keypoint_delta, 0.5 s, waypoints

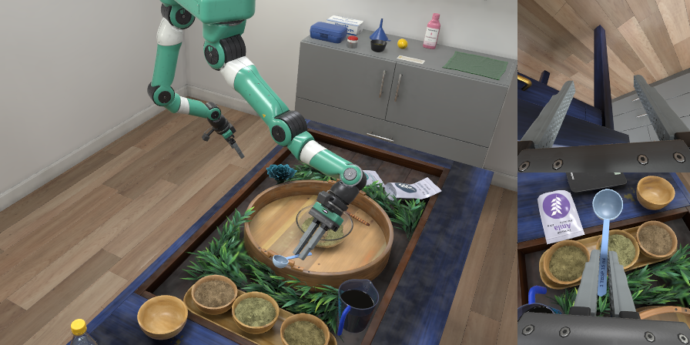R 145 937 1026, -55 68 -48, -65 0 76, 11. L -50 1186 1943, 43 88 22, -46 0 89, 80. Base. Camera 1941, 2 56 83, 100 -4 0

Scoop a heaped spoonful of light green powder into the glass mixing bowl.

R500500500493500509507500493 L499500500 B438470398
